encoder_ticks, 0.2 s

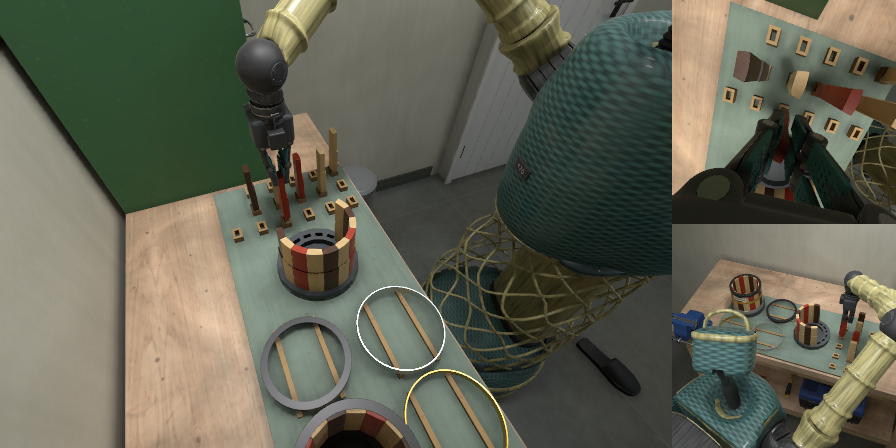R joints 134 13 41 93 138 61 119, 769 -10 174, 1 0 -100, -95 -32 -1, 13. Torso joints 591. Base. Camera 691 562 653, -6 -65 -76, -100 8 1
3573,2194,2509,3111,3616,2738,3403,13,591,0,0,2048

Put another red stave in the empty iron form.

3593,2208,2553,3125,3607,2778,3311,7,591,0,0,2048
